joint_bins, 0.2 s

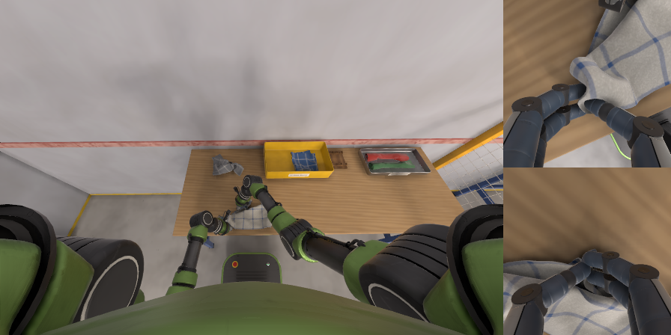R joints -29 14 59 37 -84 70, 431 43 15, 2 -2 -100, 65 -76 3, 0, tips 0 -5 141, 12 5 144, -12 6 144. L joints -3 -25 101 36 -81 44, 329 142 37, 37 -5 -93, -53 -83 -17, 0, tips 0 5 141, 12 -8 144, -12 -6 144. Torso joints 837. Base. Head 0 58. Camera 101 1 978, 53 0 -85, 0 -100 0

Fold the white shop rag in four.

132 120 148 130 121 135 0 128 128 128 128 128 128 128 128 128 130 129 134 131 121 142 0 128 128 128 128 128 128 128 128 128 128 128 128 128 128 128
